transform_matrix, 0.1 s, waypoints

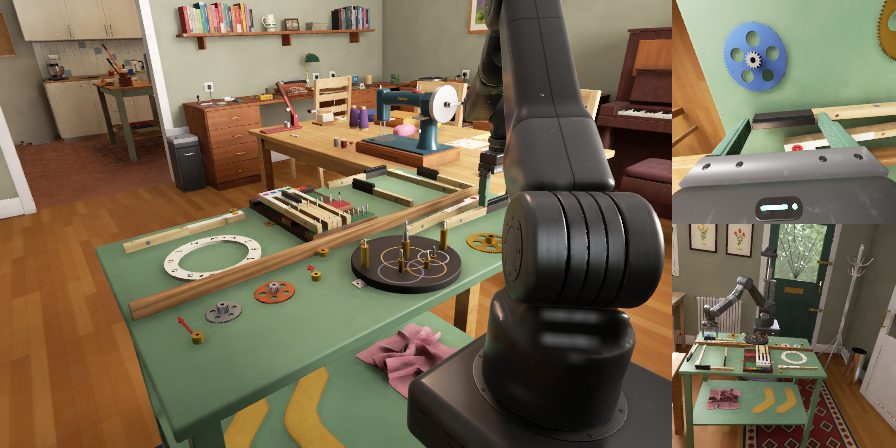R 470 -493 36, 0 0 -100, 3 100 0, 98. Base. Camera -115 415 410, 75 -52 -39, -58 -81 -4
matrix: -1.000 0.025 -0.001 0.470 0.025 1.000 0.005 -0.493 0.001 0.005 -1.000 0.036; gripper: 0.098
base: 0.000 0.000 0.000

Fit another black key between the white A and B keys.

matrix: -1.000 0.020 0.000 0.470 0.020 1.000 0.003 -0.493 0.000 0.003 -1.000 0.034
